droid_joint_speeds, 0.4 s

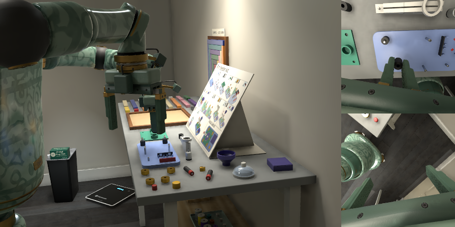R joints 112 43 -94 114 136 -110 43, 445 -172 216, 0 0 -100, 89 -46 0, 110. L joints 83 61 -84 112 111 -104 77, 455 301 84, 1 2 -100, -10 -100 -2, 16. Torso joints 288. Base. Camera 532 -935 414, -2 97 -22, 100 0 -5

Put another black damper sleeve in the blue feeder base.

[0.00, 0.00, 0.00, 0.00, 0.00, 0.00, 0.00, 0.00, 0.05, -0.29, -0.12, 0.29, -0.03, -0.07, 0.61, 1.00, 0.000, 0.000, 0.000, 0.000]
